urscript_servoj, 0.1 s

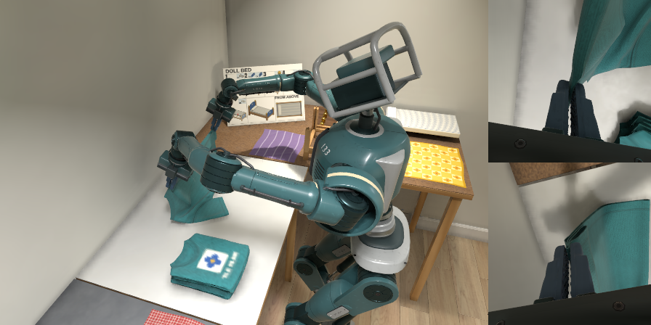R joints 95 47 -94 77 -98 71 -58, 624 -312 959, 39 0 -92, -92 1 -39, 5. L joints 110 16 -120 73 -82 60 -34, 624 90 959, 38 -1 -93, -93 -1 -38, 5. Torso joints 355. Base. Camera 67 902 1732, 27 -76 -59, -95 -31 -3
servoj([1.6564, 0.8275, -1.6390, 1.3489, -1.7171, 1.2372, -1.0103]) # right
rq_move(244) # right
servoj([1.9230, 0.2747, -2.0938, 1.2712, -1.4294, 1.0501, -0.5934]) # left
rq_move(243) # left
set_torso([0.355])
set_base([0.000, 0.000, 0.0000])

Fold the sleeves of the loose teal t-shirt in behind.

servoj([1.6542, 0.8704, -1.6423, 1.4264, -1.7319, 1.2383, -0.9730]) # right
rq_move(239) # right
servoj([1.9419, 0.3031, -2.1082, 1.3594, -1.4608, 1.0297, -0.5286]) # left
rq_move(239) # left
